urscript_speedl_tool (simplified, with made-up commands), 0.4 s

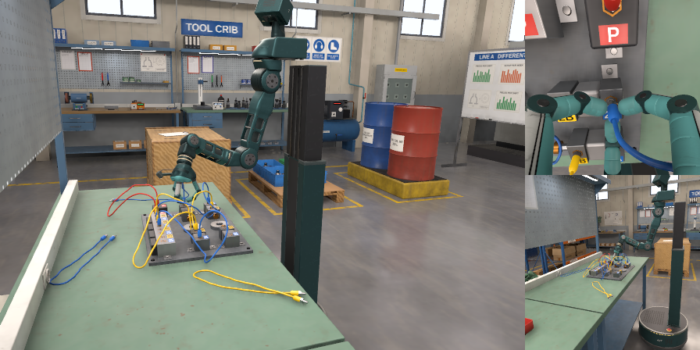R -304 499 1533, 0 100 1, 25 -1 97, 16, tips 0 -16 136, 14 8 137, -14 8 136. Base. Camera 1414, 1 24 97, 100 -2 0

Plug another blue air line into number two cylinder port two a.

speedl(in_tool([-0.001, -0.001, -0.001, 0.01, -0.01, 0.00]), a=5)
rq_move(228)
set_thumb([0.000, 0.000, 0.000])
set_index([0.000, 0.000, 0.000])
set_middle([0.000, 0.000, 0.000])
set_base([0.000, 0.000, 0.000])
